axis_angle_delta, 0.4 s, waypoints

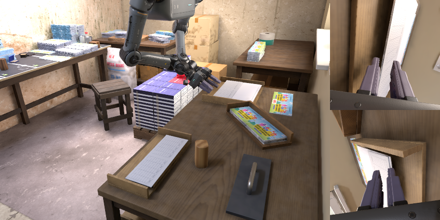R 248 38 61, 83 16 -54, -53 -10 -84, 13. L 222 195 47, 89 14 -43, 43 7 90, 22. Base. Camera 901 -1266 619, -54 72 -43, 80 59 -3

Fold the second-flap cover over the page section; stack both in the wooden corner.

right position: 1.1 -5.2 3.4; rotation: -0.01 0.01 1.00 13.9; gripper: 0.0
left position: 2.6 0.3 -1.2; rotation: -0.31 -0.95 0.03 0.6
base: 0.0 0.0 0.0
